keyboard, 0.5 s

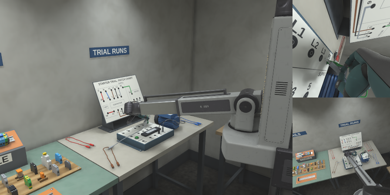R 13 573 1576, 81 55 21, -24 -2 97, 0, tips 18 42 103, 19 55 103, 7 33 76, -8 30 69, -17 30 61. Base. Camera 667, 0 26 97, 100 1 0

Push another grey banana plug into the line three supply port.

> f5 k1 l1 ring 0 0 1
